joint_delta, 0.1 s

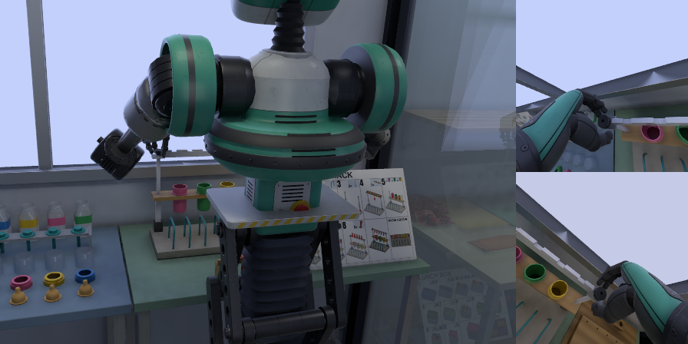R joints 47 29 -47 93 29 -78 37, 569 -125 292, -1 -2 -100, 100 8 -1, 35, tips 15 22 124, 24 71 125, 6 73 125, -10 40 61, -21 39 56. L joints 42 23 -38 91 11 -93 59, 569 173 291, -1 -2 -100, -88 -47 2, 35, tips 14 -22 124, 24 -72 126, 7 -71 125, -9 -40 63, -21 -39 57. Torso joints 441. Base. Camera -944 391 724, 89 -33 -31, -32 -94 6

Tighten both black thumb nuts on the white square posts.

R510537508471670592246501t500500500i500500500m500500500r500500501l500500503 L532422497417400385663501t500501500m500499500r500500501l500500501 B500500500
